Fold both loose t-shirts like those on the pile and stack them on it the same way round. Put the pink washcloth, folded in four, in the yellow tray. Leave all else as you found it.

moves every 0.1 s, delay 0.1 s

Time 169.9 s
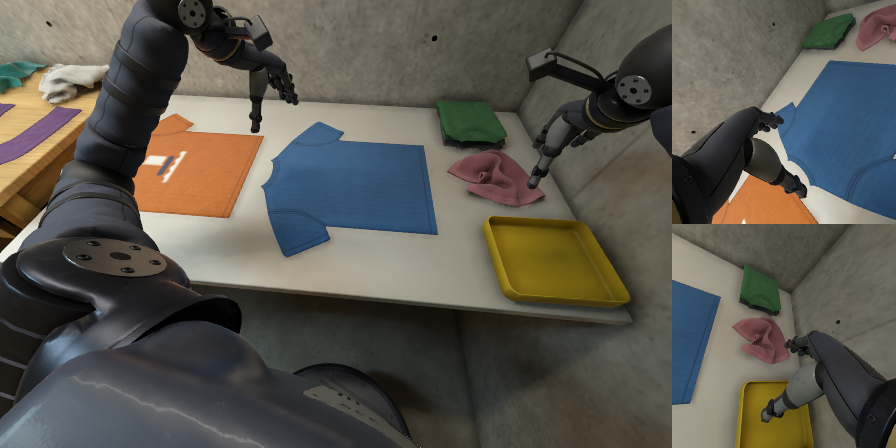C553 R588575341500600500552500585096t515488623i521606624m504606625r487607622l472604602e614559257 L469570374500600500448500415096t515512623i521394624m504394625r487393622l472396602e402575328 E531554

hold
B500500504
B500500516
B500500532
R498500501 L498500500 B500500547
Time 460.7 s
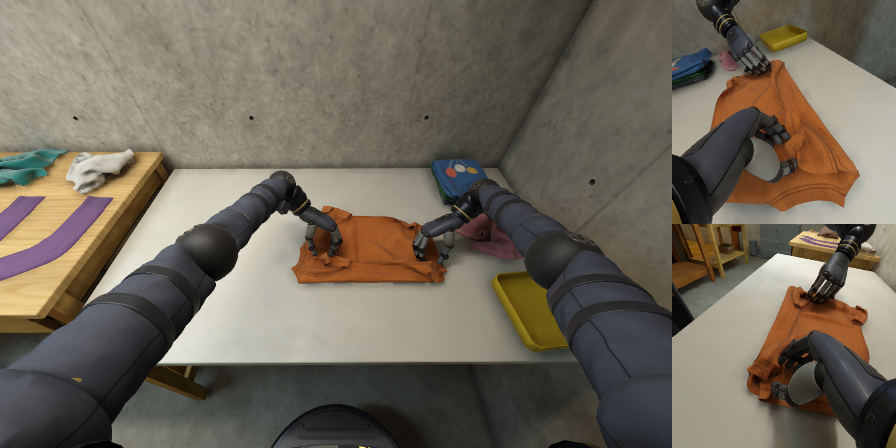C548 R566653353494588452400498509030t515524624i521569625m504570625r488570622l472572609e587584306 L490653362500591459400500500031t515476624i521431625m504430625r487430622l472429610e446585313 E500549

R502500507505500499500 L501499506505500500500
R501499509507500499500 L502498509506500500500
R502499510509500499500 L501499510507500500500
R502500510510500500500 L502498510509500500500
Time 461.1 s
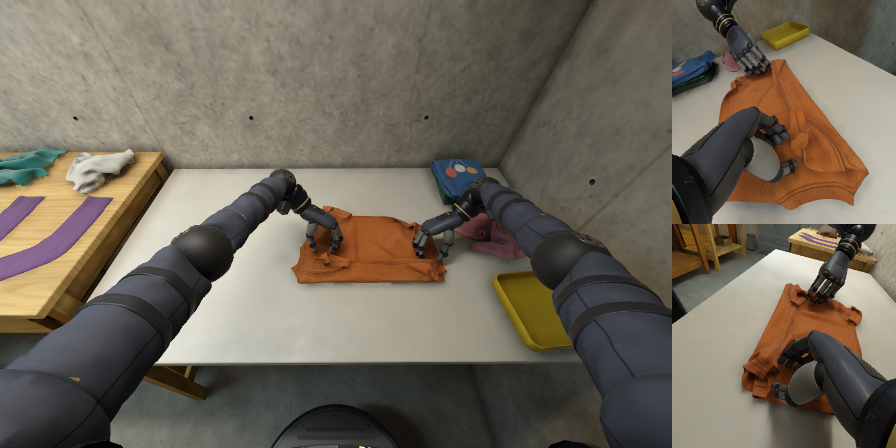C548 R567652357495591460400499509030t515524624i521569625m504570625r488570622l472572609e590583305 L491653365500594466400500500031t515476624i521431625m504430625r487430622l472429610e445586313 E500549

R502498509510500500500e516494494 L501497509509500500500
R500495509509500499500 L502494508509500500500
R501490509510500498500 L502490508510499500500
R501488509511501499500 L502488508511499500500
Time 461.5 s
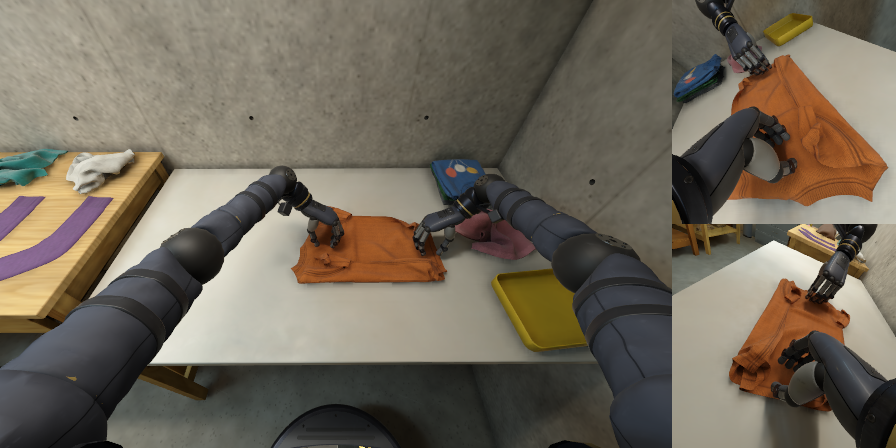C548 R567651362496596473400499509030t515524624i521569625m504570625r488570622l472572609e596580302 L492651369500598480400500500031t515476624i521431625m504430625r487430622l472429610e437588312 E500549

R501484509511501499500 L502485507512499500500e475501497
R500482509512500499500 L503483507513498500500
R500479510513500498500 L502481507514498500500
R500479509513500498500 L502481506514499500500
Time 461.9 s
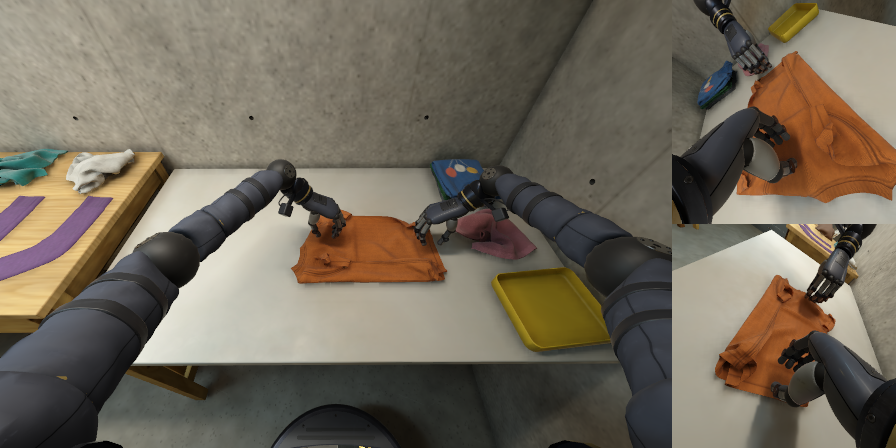C548 R568644366499600490400499509030t515524624i521569625m504570625r488570622l472572609e605576297 L493644374500600498400500498031t515476624i521431625m504430625r487430622l472429610e426588310 E500549

R500486506508500499500 L502487504509499500500
hold
hold
hold
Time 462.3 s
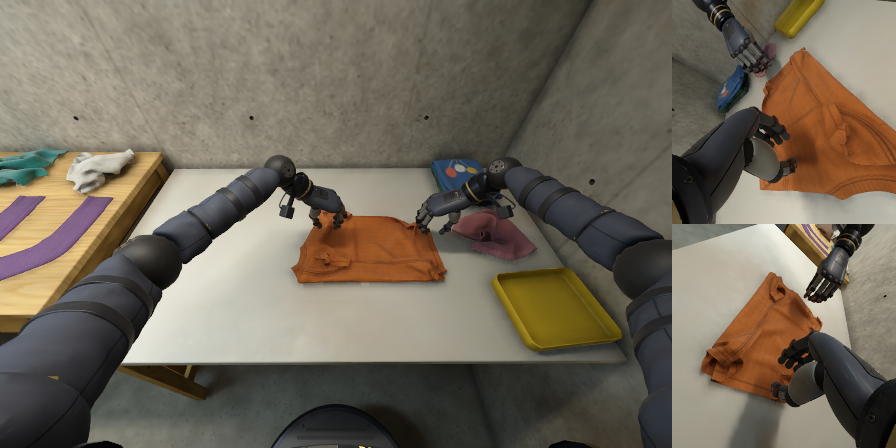C548 R568639369500600500400500509030t515524624i521569625m504570625r488570622l472572609e607575296 L493640376500600509400500497031t515476624i521431625m504430625r487430622l472429610e423588310 E500549

hold
hold
R493502487503500500500t500503500i500498500r500498500l500497500 L501502482501501500500t500506500i500494500m500494500r500494500l500493500
R487505474505499499500t501514497i500492498m500497499 L502505465501502500500
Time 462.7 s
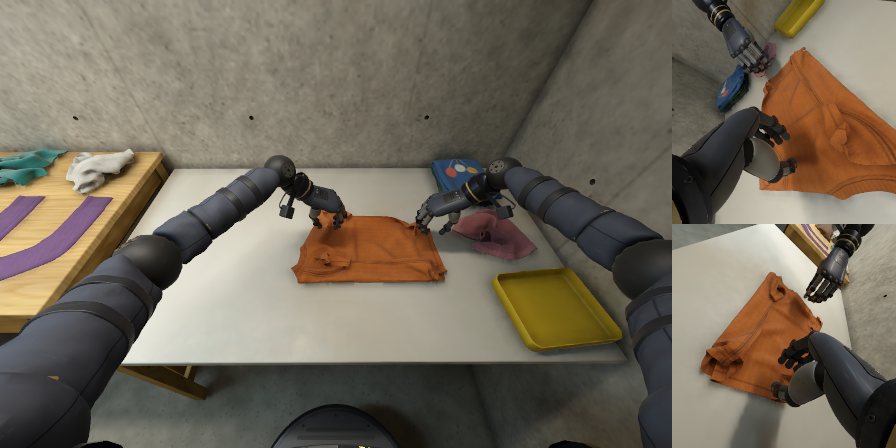C548 R568640369500600500400500509030t515524624i521569625m504570625r488570622l472572609e609575293 L493640375500600509400500497031t515476624i521431625m504430625r487430622l472428610e421589309 E500549

R486506469506499499500t500504499i500497499m500499500 L501506459502502500500
R487507472506499500500t501515496i499491498m500495499e518498480 L502506463503501500500m500499500
R489509476505499500500t500498501i500501501m500500501 L502509469503501500500
R491510480505500500500t501508498i500496499m500498499 L502511475502501500500
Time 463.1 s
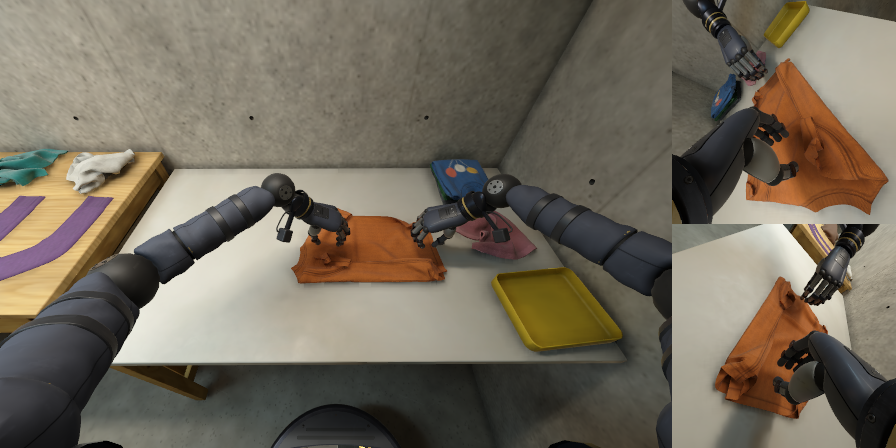C548 R562643357501600509400501508013t516536622i521562624m504566624r488568622l472569609e618575284 L494643359500599513400500499042t515482624i521425625m504424625r487424622l472422610e411594302 E500549

R494511484506500500500t499490503i500505502m500501501 L501511481503501500500e489505491
R497511486506500501500i500504501 L500511486504501500500
R500513488506500502500 L500514490505500500500
R502516490507500503500 L500517493506500500500
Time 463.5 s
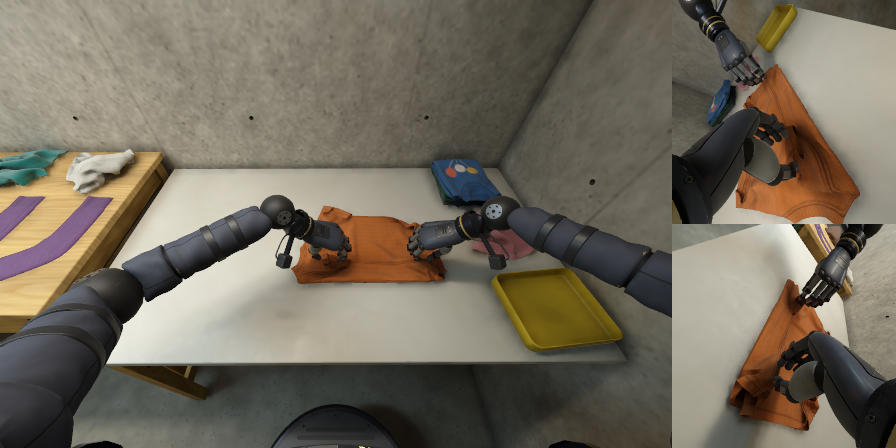C548 R559648350501598518400499508022t515529624i521566625m504567625r488568622l472569609e621576277 L494648351500598518400500500042t515482624i521425625m504425625r487424622l472422610e407597298 E500549

R503516493506500504500i500501500 L500516495505500500500
R505513495505500504500t500499500 L500513497504500500500
R507508498503500503500 L500508500503500500500
R508503501 L500503504
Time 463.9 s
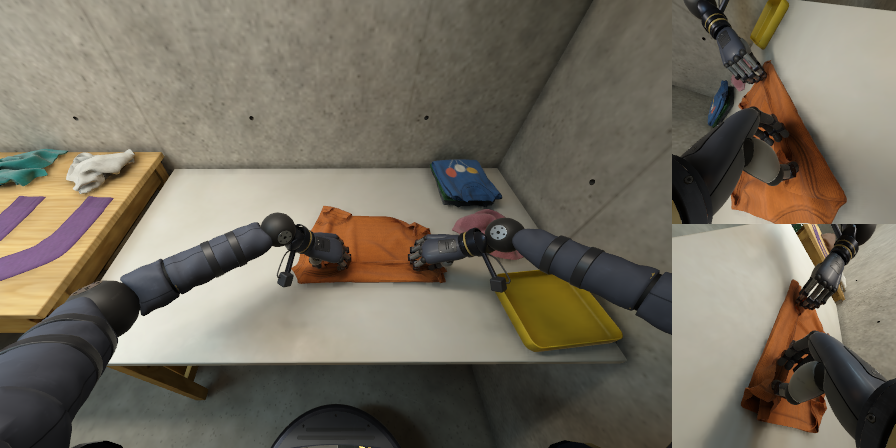C548 R561654347496596526400494508025t515527624i521567625m504567625r488568622l472569609e623579272 L494654350500597525400500500042t515482624i521425625m504425625r487424622l472422610e406600295 E500549

R510501503 L500500508
R513501504 L500500511
R515500506 L499500514
R516500507 L499500517
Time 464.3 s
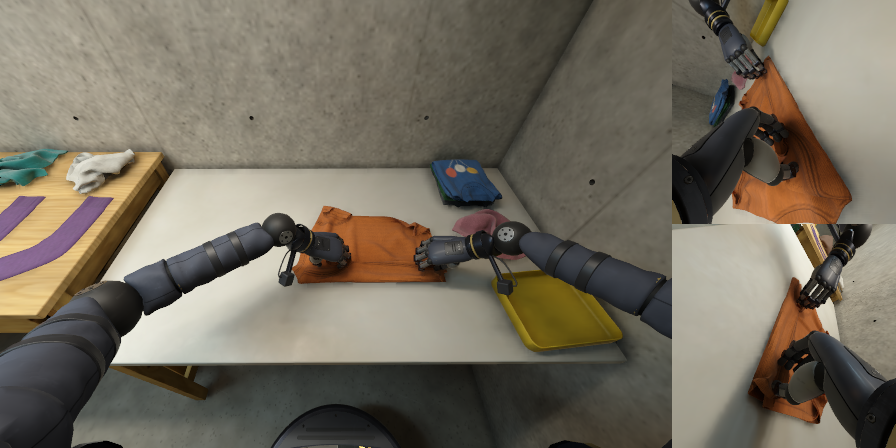C548 R566654349495596526401493508025t515527624i521567625m504567625r488568622l472569609e623579272 L494655353500597526400500500042t515482624i521425625m504425625r487424622l472422610e408599296 E500549

R517500507 L500500519
R518500509 L500500520
R517500509 L499499522
R515501510 L499500522
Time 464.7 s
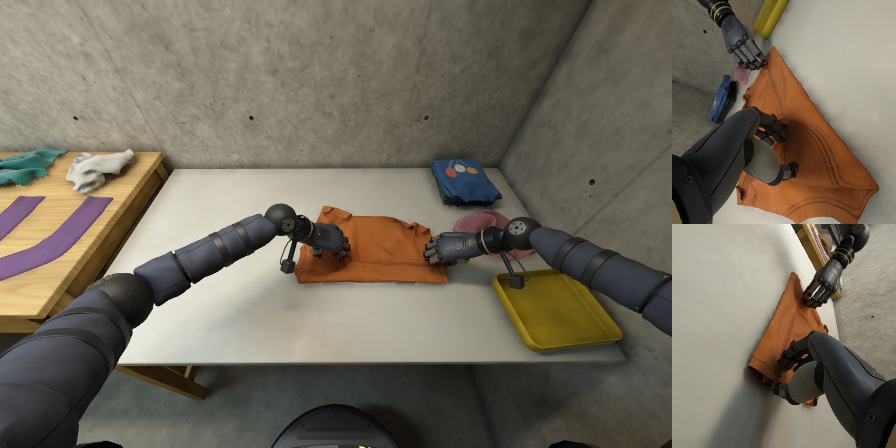C548 R573654352495596526401493508025t515527624i521567625m504567625r488568622l472569609e623580272 L494654362500597526400500500042t515482624i521425625m504425625r487424622l472422610e413598300 E500549

R513500511 L499500522
R512500511e496499508 L500500522
R509500511i500499500 L500500521
R505499511 L499499519
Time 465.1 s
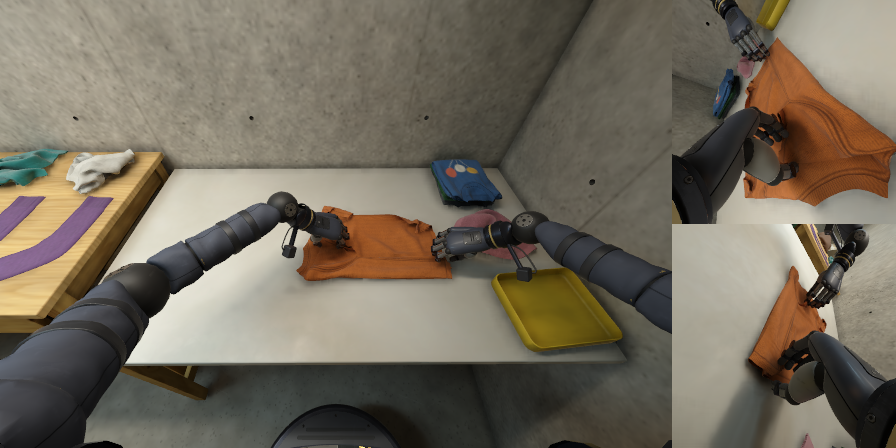C548 R579655357495596526401493508025t515527624i521567625m504567625r488568622l472569609e621580275 L494655371500597526400500500042t515482624i521425625m504425625r487424622l472422610e420596304 E500549

R500495513 L499495518500499500500
R496490515500501499500 L499490517500498499500
R490483517500503499500 L498483517501497498500
R487477518500504499500 L498476517501496497500
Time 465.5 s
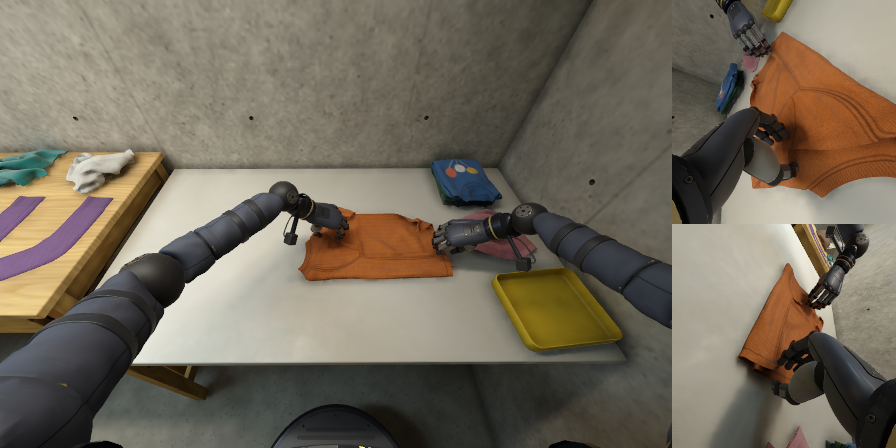C548 R578652363496596526401494509025t515527624i521566625m504567625r488568622l472569609e619580280 L494652379501597526400501498042t515482624i521425625m504425625r487424622l472422610e424594307 E500549

R484471519500504499500 L498472517500495497500
R483472519500504499500 L498472516500496497500
R489482512 L499483510500497499500e500490506
Le498494503
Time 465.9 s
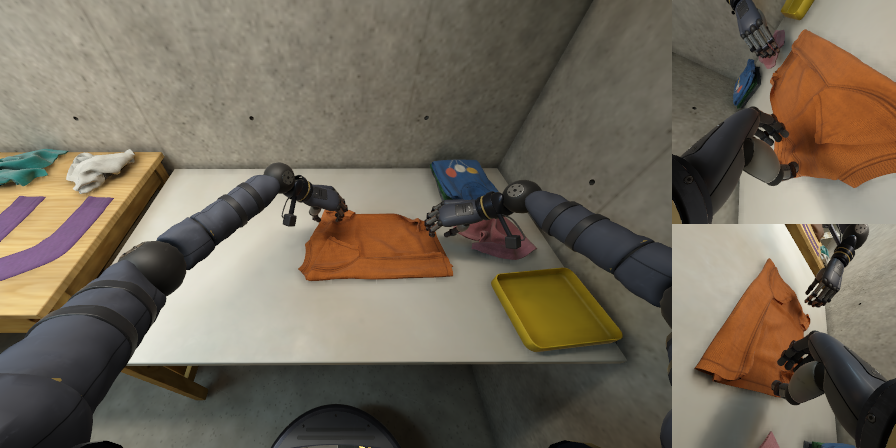C548 R572640371499596526401495514025t515527624i521566625m504567625r488568622l472569609e617577285 L493640386503596526400505492042t515482624i521425625m504425625r487424622l472422610e424589310 E500549

hold
L500499499
hold
R499500499 L500500499 B501500500
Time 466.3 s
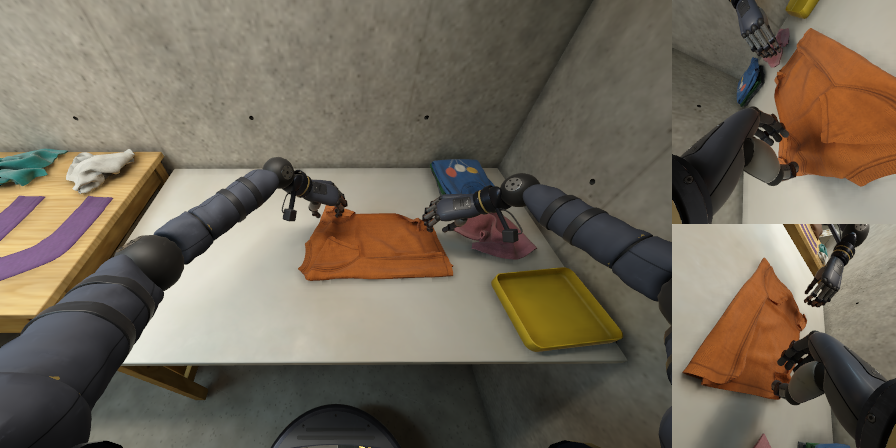C548 R572640371499596526401495514025t515527624i521566625m504567625r488568622l472569609e617576285 L493640386502596526400505492042t515482624i521425625m504425625r487424622l472422610e424588310 E500549

R500500497 L500500497 B502500500
R500500496e503496498 L500500495 B504500500
R500500494 L500500494 B506500500
R500500492 L500500493 B508500500
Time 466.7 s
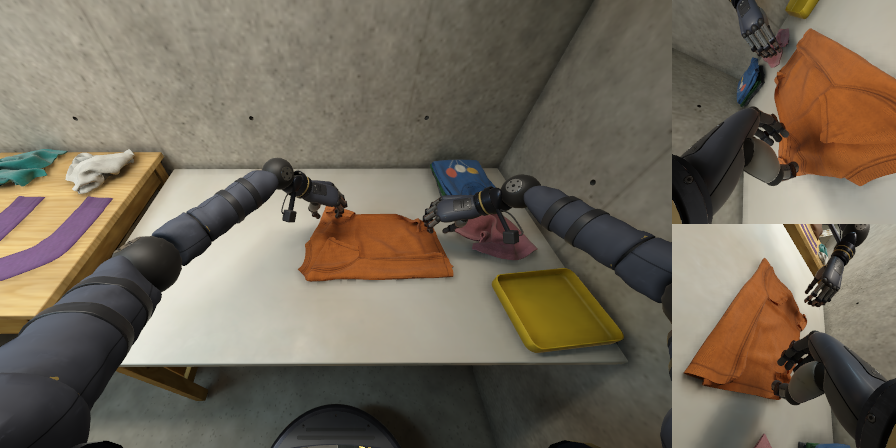C548 R572640370499596526401495514025t515527624i521566625m504567625r488568622l472569609e618576284 L493640385502596526400505492042t515482624i521425625m504425625r487424622l472422610e422589310 E500549

R500501490 L500501491 B510500500
R500500490 L500501489 B511500500
R500500489 L500501488 B512500500
R500500487 L499500487 B513500500
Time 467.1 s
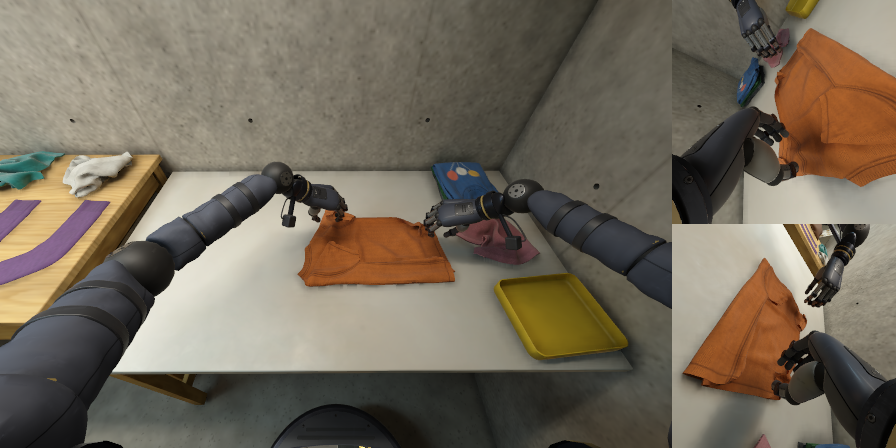C548 R572640366499596526401495514025t515527624i521566625m504567625r488568622l472569609e621575280 L493640381502596526400505492042t515482624i521425625m504425625r487424622l472422610e418590308 E500549

R500500485 L500499485 B514500500
R500500484 L500500484 B515500500
R500500484 L500501484 B516500499
R500500484 L500500484 B516500499
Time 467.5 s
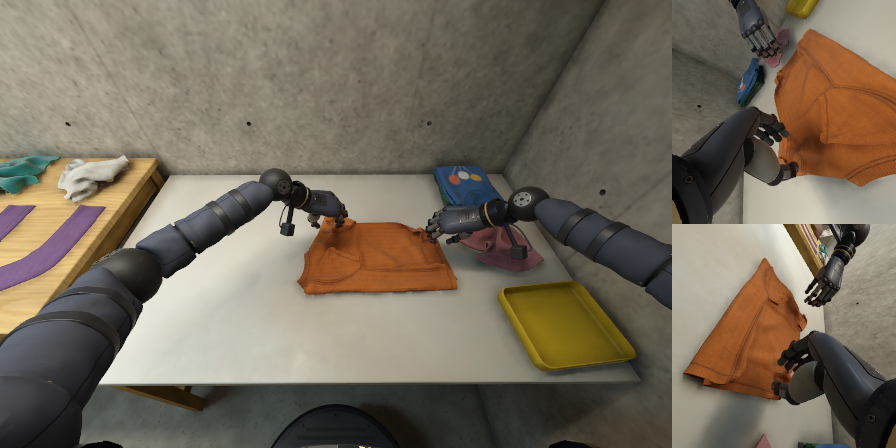C548 R572640359499596527401495514025t515527624i521566625m504567625r488568622l472569609e624574275 L493640374502596526400505492042t515482624i521425625m504425625r487424622l472422610e413592306 E500549

R500500484 L500500484 B516500500
R500499484 L500500484 B516500500
R500500483 L500500484 B516500500
R500500484 L500499484 B516500500
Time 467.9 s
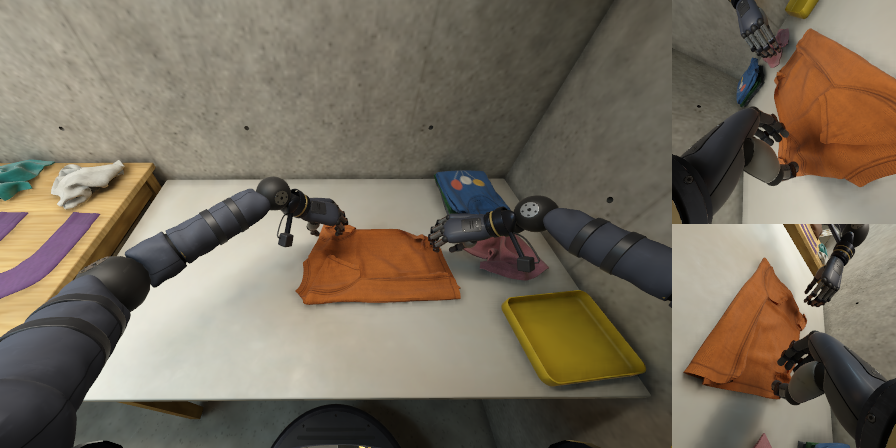C548 R572640352499596526401495514025t515527624i521566625m504567625r488568622l472569609e627572270 L493640367502596526400505492042t515482624i521425625m504425625r487424622l472422610e409593303 E500549

R500500485 L499500484 B516500500
R500500485 L500500485 B515500500
R500500486 L500500486 B514500500
R500500487 L500500487 B513500500
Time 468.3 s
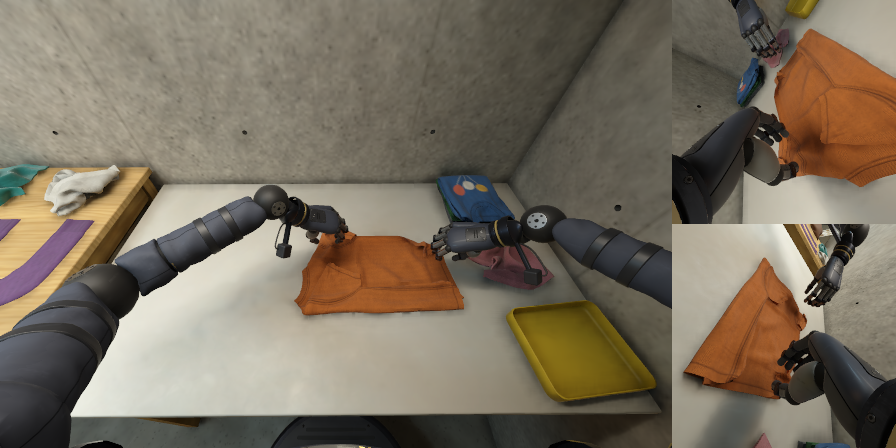C548 R572640345499596526401495514025t515527624i521566625m504567625r488568622l472569609e630570265 L493640361502596526400505491042t515482624i521425625m504425625r487424622l472422610e406594300 E500549

R500500488e504493494 L500500488 B511500500
R500500490 L500500490 B510500500
R499499492 L500500491 B509500500
R500500493 L500500493 B507500500
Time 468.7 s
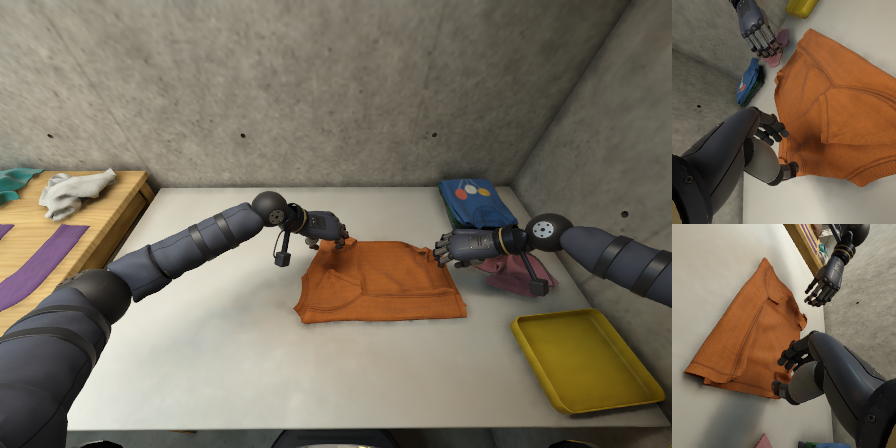C548 R572640341499596526401495514025t515527624i521566625m504567625r488568622l472569609e631568262 L493640356503596526400505492042t515482624i521425625m504425625r487424622l472422610e403594298 E500549

R500500494 L500500495 B505500499
L500499496 B503500499
R500499498 B502500500
hold
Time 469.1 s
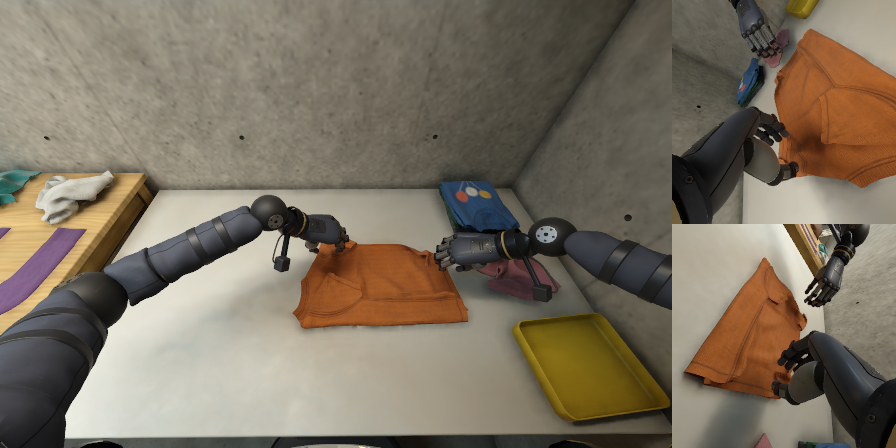C548 R572640339499596526401495514025t515527624i521566625m504567625r488568622l472569609e631567261 L493640354502596526400505492042t515482624i521425625m504425625r487424622l472422610e403595297 E500549

hold
hold
R499501501 L501501501
R492509506502500499500 L509509510502500501500
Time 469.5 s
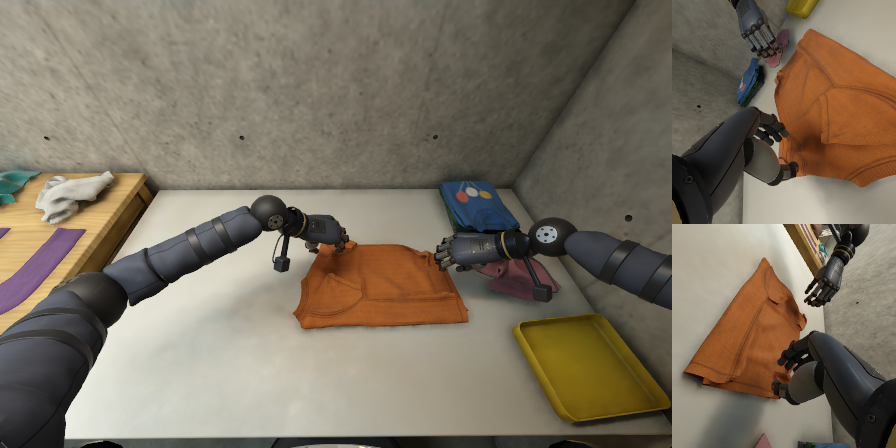C548 R571640339499596526401495514025t515527624i521566625m504567625r488568622l472569609e631567261 L493640354502596526400505492042t515482624i521425625m504425625r487424622l472422610e403595297 E500549

R485518512503500497500 L517518520503499501500
R485522513503500497500 L518521521503498501500
R490520512503500498500 L513519517503498501500
R495518507503501498500 L507518510503498501500
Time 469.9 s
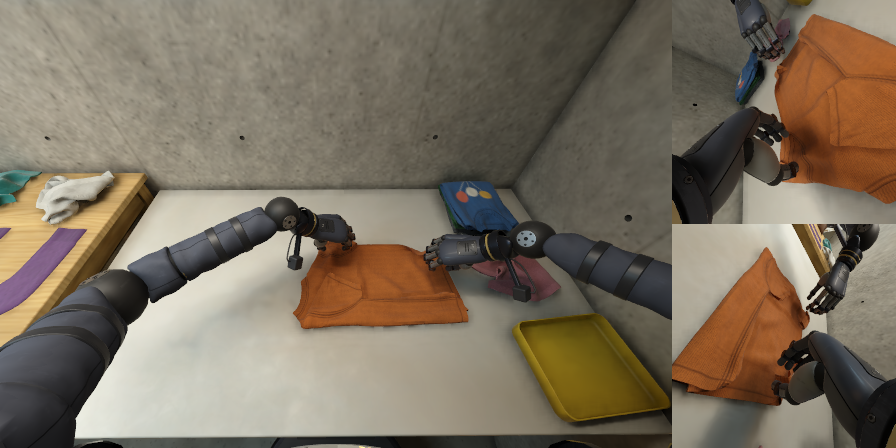C548 R566647343502595530401497514025t515527624i521566625m504567625r488568622l472569609e628573266 L499647361500596529401504490042t515482624i521425625m504425625r487424622l472422610e412598299 E500549

R497516503503501498500 L503517505503498502500
R499514502502502498500 L502514503503498502500
R500511503502503499500 L502511504503498501500
R500506506502502499500 L502506506502498500500
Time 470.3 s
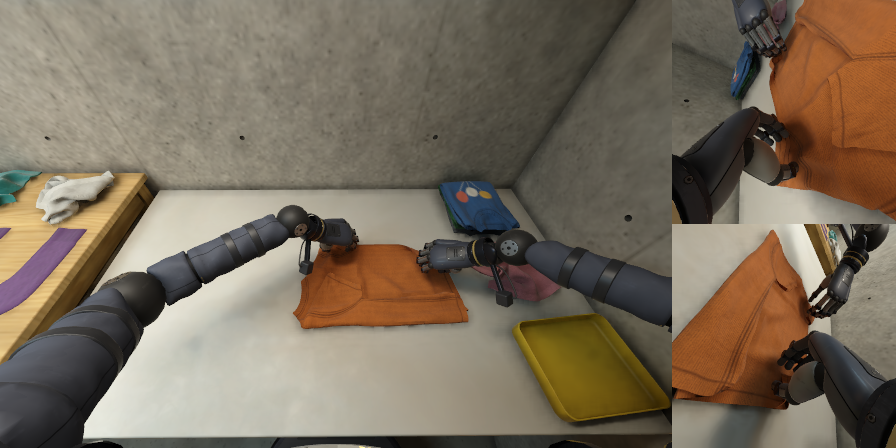C548 R566654346505594533401500517025t515527624i521566625m504567625r488568622l472569609e626576268 L501654364497594533401502487042t515482624i521425625m504425625r487424622l472422610e416600300 E500549

R501502508502502499500 L501502508502498500500
R502500511502502499500 L501500512
R503500513502502499500 L501500515502498500500
R504500517502502499500 L501500519
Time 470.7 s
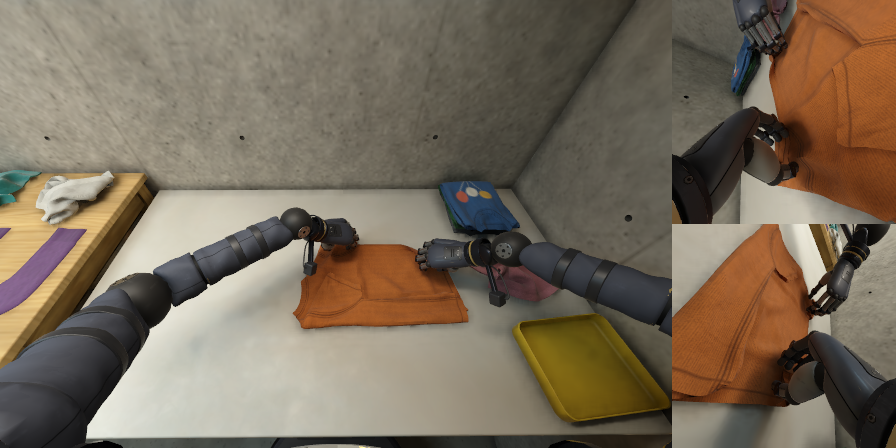C548 R566655350508593535402500520025t515527624i521566625m504567625r488568622l472569609e625577270 L501655369496593536401502485042t515482624i521425625m504425625r487424622l472422610e419600301 E500549

R505500519502502499500 L501500521501499501500
R505500520502502499500 L501500522501499501500
R505500520502502499500e494501510 L501500522502498500500
R506500521502502499500 L501500523
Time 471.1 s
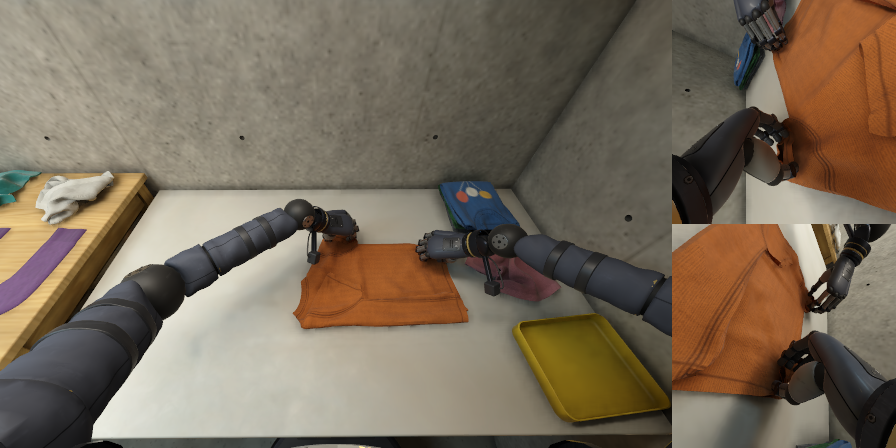C548 R569655358510592538403501523025t515527624i521566625m504567625r488568622l472569609e623578274 L502655378495593537402501483042t515482624i521425625m504425625r487424622l472422610e425598304 E500549

R506500521502502500500 L501500523501499500500
R506500521502502500500 L501500523501499500500
R506501520502502499500 L501500522502499500500
R506500519 L500499521
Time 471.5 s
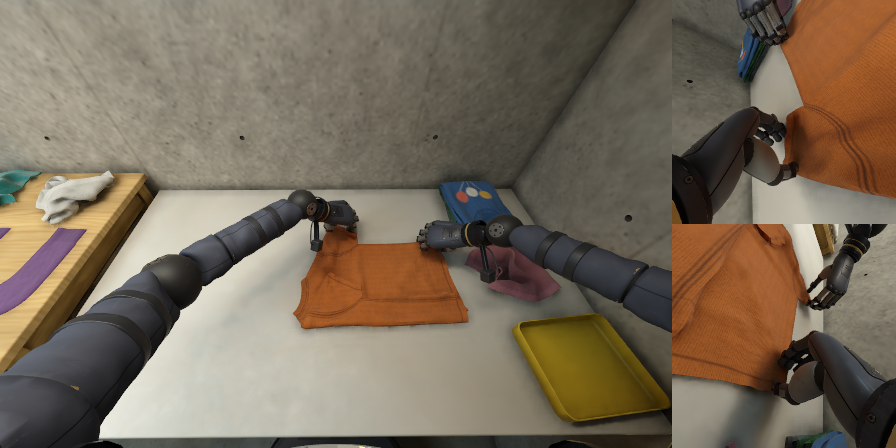C548 R571655367512591540403501526025t515527624i521566625m504567625r488568622l472569609e619580278 L502655388494592538402502481042t515482624i521425625m504425625r487424622l472422610e433596307 E500549

R505500517501501499500 L500499519501499501500
R504499515 L500500516
R504499512501501500500 L501500513
R503500508 L501500509501500500500
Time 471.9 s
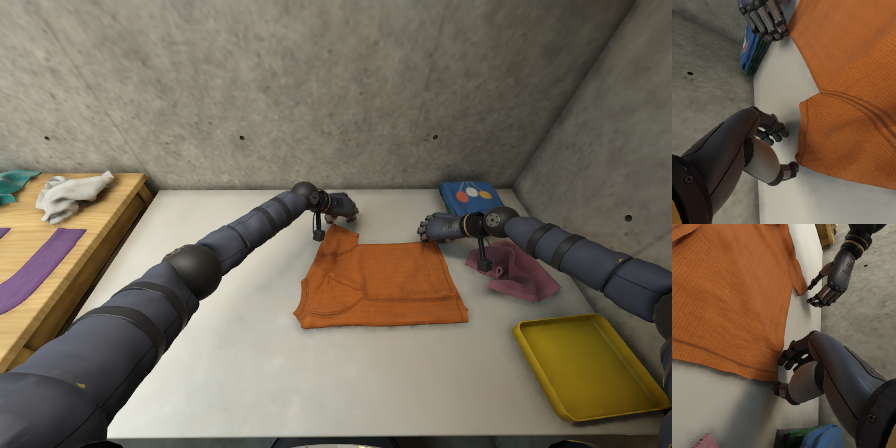C548 R574655375513590541404502527025t515527624i521566625m504567625r488568622l472569609e616582282 L502655396493592539402501480042t515482624i521425625m504425625r487424622l472422610e441592310 E500549

R501500505 L500499505
R499495502498499500500 L498495502500502499500
R497490500495498502500 L498490500499505499500
R496485499492496503500 L497485498498507499500
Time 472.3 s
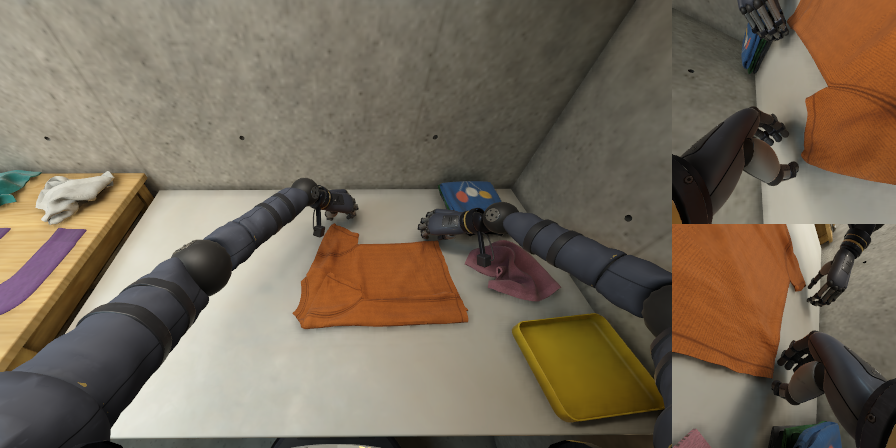C548 R574654376512591539404502526025t515527624i521566625m504567625r488568622l472569609e615582284 L502654398495592540402502482042t515482624i521425625m504425625r487424622l472422610e442591310 E500549

R496482498491495503500 L497483496498509498500
R497488498494496502500 L498489497
L500496499499502500500
L500499500
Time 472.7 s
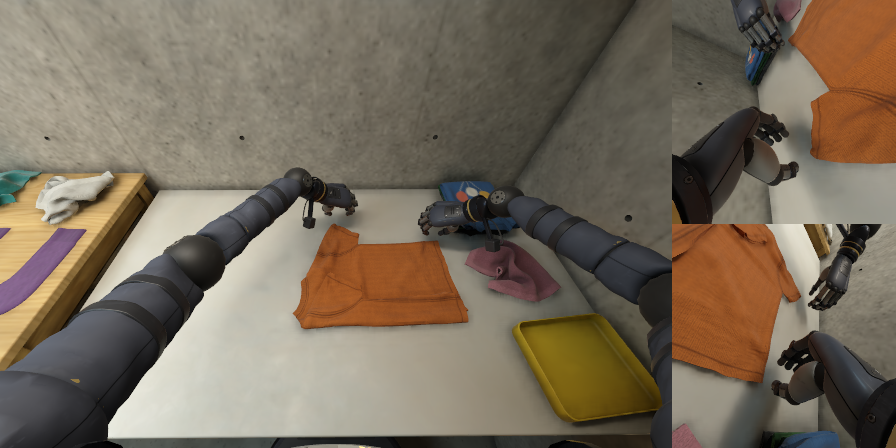C548 R573649375507595531402500521025t515527624i521566625m504567625r488568622l472569609e614580286 L502649397500592538400504491042t515482624i521425625m504425625r487424622l472422610e441590311 E500549

hold
hold
hold
R498502498496498501500t500498500i500502500m500502500r500502500l500502500 L498503494498504499500t500495500i500505500m500505500r500506500l500503500
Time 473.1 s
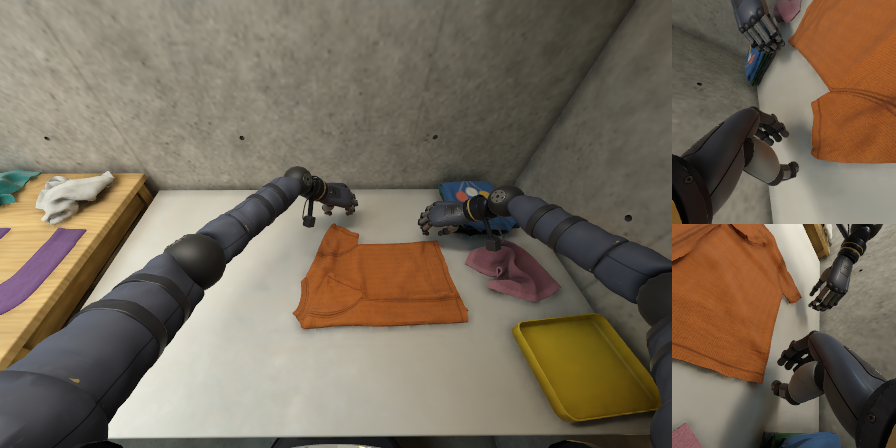C548 R572649375507595531402500521025t515527624i521566625m504567625r488568622l472569609e614580286 L502649397500593538400503491042t515482624i521425625m504425625r487424622l472422610e441589311 E500549

R497505496493496502500 L496506488496507499500
R497507496493495501500i500502500 L495508488495507500500t500495500l500503500
R498508497494495500500 L496508489496506500500t501491499i500505499l500504500
R498507497495496501500e491500510 L498508491497506500500t500499500i500501500m500501500l500502500
